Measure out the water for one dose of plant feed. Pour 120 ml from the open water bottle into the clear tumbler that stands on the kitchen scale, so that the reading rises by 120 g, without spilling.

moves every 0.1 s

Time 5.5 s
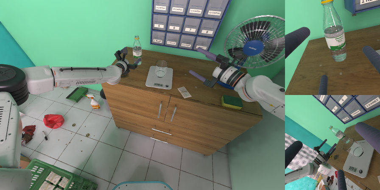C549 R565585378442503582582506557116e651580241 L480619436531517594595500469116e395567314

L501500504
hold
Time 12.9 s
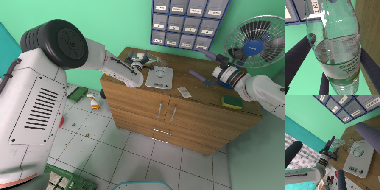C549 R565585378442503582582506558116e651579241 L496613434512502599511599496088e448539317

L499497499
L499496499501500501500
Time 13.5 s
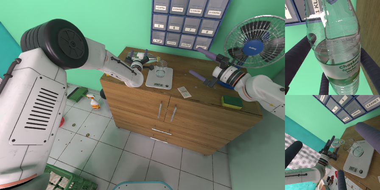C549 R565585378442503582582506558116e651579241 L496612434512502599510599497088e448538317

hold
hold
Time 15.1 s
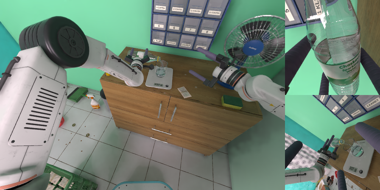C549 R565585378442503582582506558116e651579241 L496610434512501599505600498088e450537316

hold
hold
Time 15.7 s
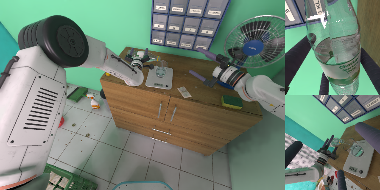C549 R565585378442503582582506558116e651579241 L496610434512501599504600498088e450536316

hold
hold
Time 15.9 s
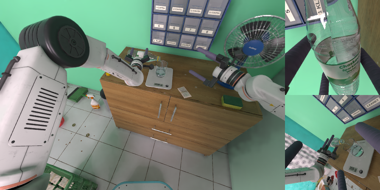C549 R565585378442503582582506558116e651579241 L496609434512501599503600499088e450536316

hold
L499497498
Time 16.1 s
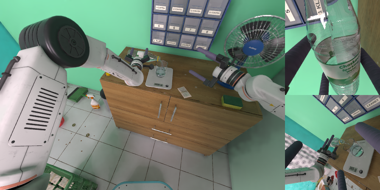C549 R565585378442503582582506558116e651579241 L496609434512501599503600499088e450536316

hold
hold
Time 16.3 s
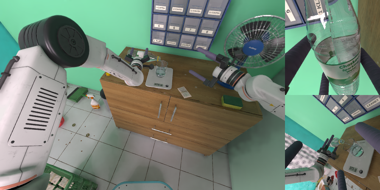C549 R565585378442503582582506558116e651579241 L496609434512501599503600499088e450536316

hold
hold
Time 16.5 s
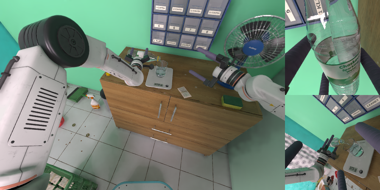C549 R565585378442503582582506558116e651579241 L496609434512501599503600499088e450536316

hold
hold
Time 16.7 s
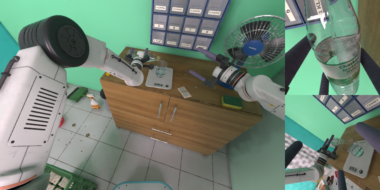C549 R565585378442503582582506558116e651579241 L496609434512501599503600499088e450536316

hold
L499499499
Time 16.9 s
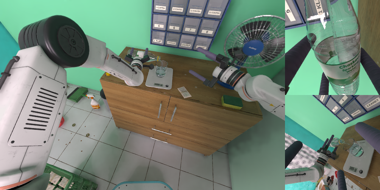C549 R565585378442503582582506558116e651579241 L496609434512501599503600499088e450536316

hold
L499501499499500498500
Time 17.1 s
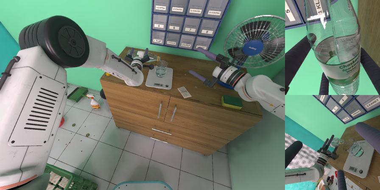C549 R565585378442503582582506558116e651579241 L496609434512501599504600499088e450536316

L499507499498500494500
L498514499497500490500
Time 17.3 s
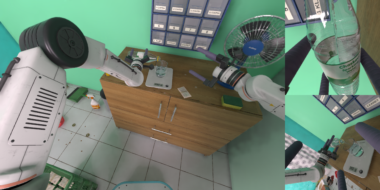C549 R565585378442503582582506558116e651579241 L496612435512502599510599497088e449537317

L498516499496501487500
L499513499496501486500
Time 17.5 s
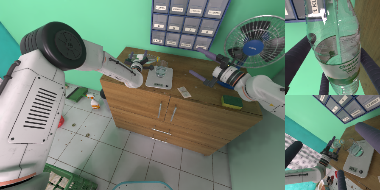C549 R565585378442503582582506558116e651579241 L496615435513504599517598494088e446540318

L500507498498500491500
L500501498
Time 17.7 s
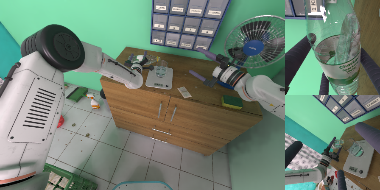C549 R565585378442503582582506558116e652579241 L496617434513504599525596492088e444542319

L500498498500500500500
hold
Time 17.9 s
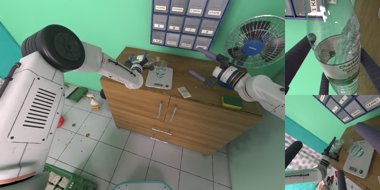C549 R565585378442503582582506558116e651579241 L496617434513505599525596492088e444542319

hold
L498498501499500497500
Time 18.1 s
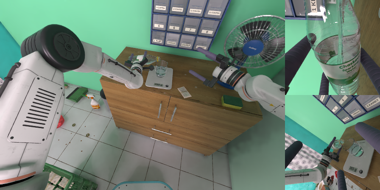C549 R565585378442503582582506558116e651579241 L496617434513505599526596492088e444542319

L498497503498500493500
L498496505497500490500
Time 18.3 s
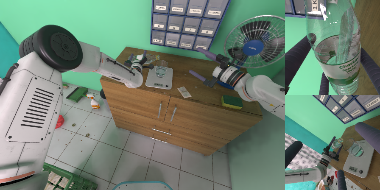C549 R565585378442503582582506558116e651579241 L496617435513506599532594490088e442543319

L497496506497500488500
L496496508496500486500
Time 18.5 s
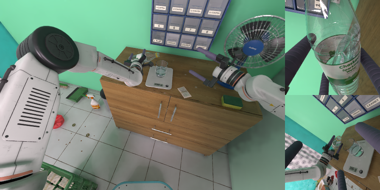C549 R565585378442503582582506558116e651579241 L495617437514508599541590487088e439544320

L497497510495501485500
L496497513495500484500e487513504
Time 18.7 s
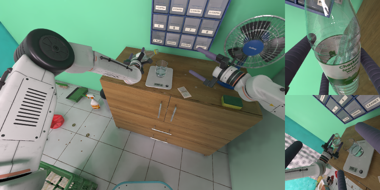C549 R565585378442503582582506558116e651579241 L495616440515510598552584484088e435546320

L496498514495500483500e488515504
L496500513495500483500
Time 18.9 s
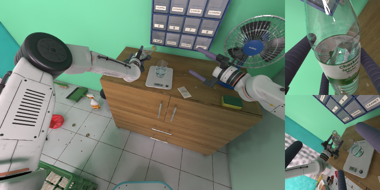C549 R565585378442503582582506558116e651579241 L494616444516512598562576480088e433549321

L496500514495500483500
L495500514495500483500
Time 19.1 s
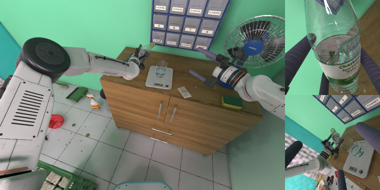C549 R565585378442503582582506558116e651579241 L494617446517513598569569478088e430552322

L495500514496501483500
L495501515496501483500
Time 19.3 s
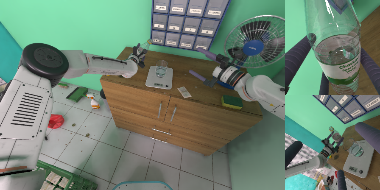C549 R565585378442503582582506558116e651579241 L493617451520514597580555475088e427557322

L496502515495500484500
L496502514495500483500
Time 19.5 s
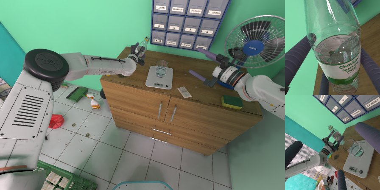C549 R565585378442503582582506558116e652579241 L492618454522516596586544473088e425561323

L497503513495500483500
L495504512495500483500
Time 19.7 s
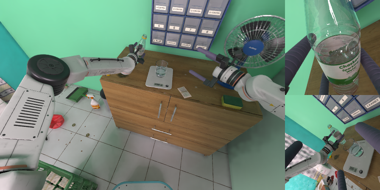C549 R565585378442503582582506558116e651579241 L491619457523517596590534472088e424566323

L496504512496500483500
L496505511496500484500
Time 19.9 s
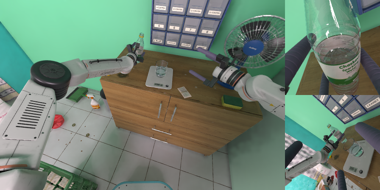C549 R565585378442503582582506558116e652579241 L491621461526517595594518471088e423571324

L497506509496501485500
L498507507497501488500
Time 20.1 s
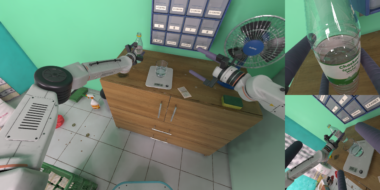C549 R565585378442503582582506558116e652579241 L490623463528517594595506470088e423577324

L497509506498500492500
L498508504499500496500
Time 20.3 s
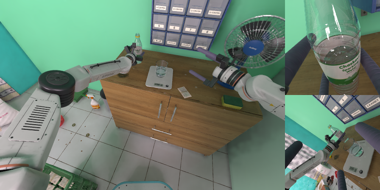C549 R565585378442503582582506558116e652579241 L490625465529517594595501470088e424581324

L499508502500500498500
L499507500500500499500
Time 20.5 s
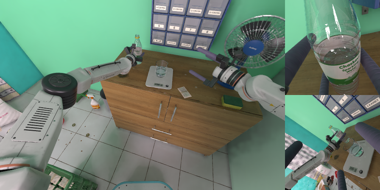C549 R565585378442503582582506558116e652579241 L490627465529517594595500470088e425584324

L499506499
L499502499
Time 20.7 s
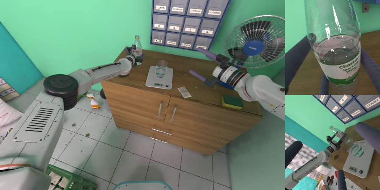C549 R565585378442503582582506558116e652579241 L490628465529517594595500470088e425585324

L499501499
L499502499
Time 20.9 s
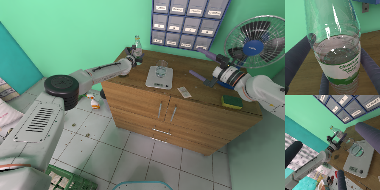C549 R565585378442503582582506558116e652579241 L490629466529517594595500470088e426586324

hold
hold
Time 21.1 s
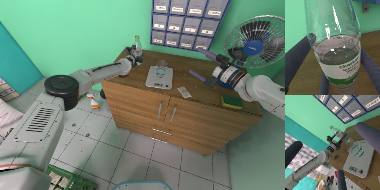C549 R565585378442503582582506558116e652580241 L490629466529517594595500470088e426586324

L499502498500500500528
hold
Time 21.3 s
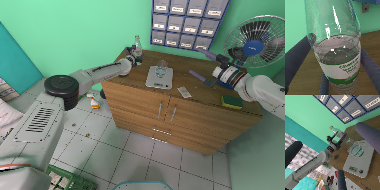C549 R565585378442503582582506558116e651579241 L490629466529517594595500470088e426586324

hold
hold
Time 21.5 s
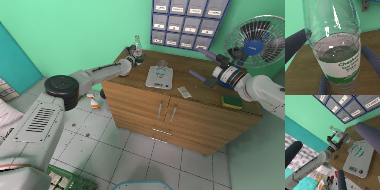C549 R565585378442503582582506558116e652579241 L490630466529517594595500470116e426586323

L499498499
hold
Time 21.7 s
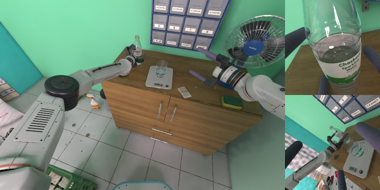C549 R565585378442503582582506558116e652579241 L490629466529517594595500470116e426586323

hold
hold
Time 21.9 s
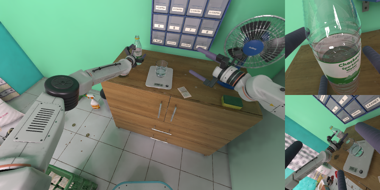C549 R565585378442503582582506558116e652579241 L490629466529517594595500470116e426586324

hold
hold
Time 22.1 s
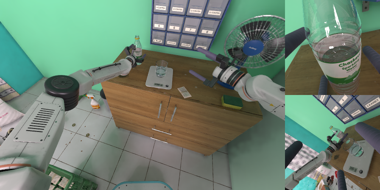C549 R565585378442503582582506558116e652579241 L490629466529517594595500470116e426586323

L500498498
hold
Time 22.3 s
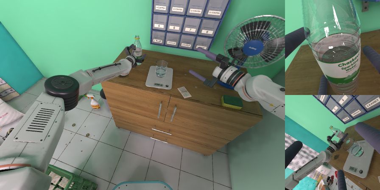C549 R565585378442503582582506558116e652579241 L490629466529517594595500470116e426586324

L499498498
hold
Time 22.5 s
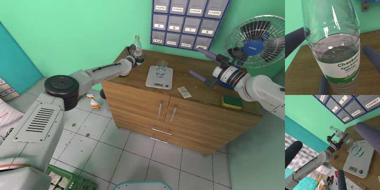C549 R565585378442503582582506558116e651579241 L490629465529517594595500470116e426586324

hold
L496496491
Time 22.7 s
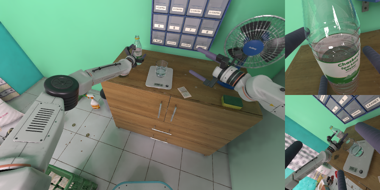C549 R565585378442503582582506558116e651579241 L490629465529517594595500470116e426586323

L493492482
L490489474
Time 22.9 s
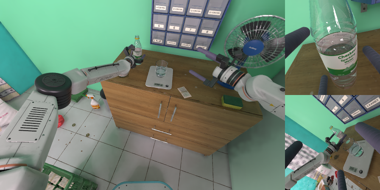C549 R565585378442503582582506558116e651579241 L488627460529517594595500470116e420583323

L489487468
L488486464e468476491
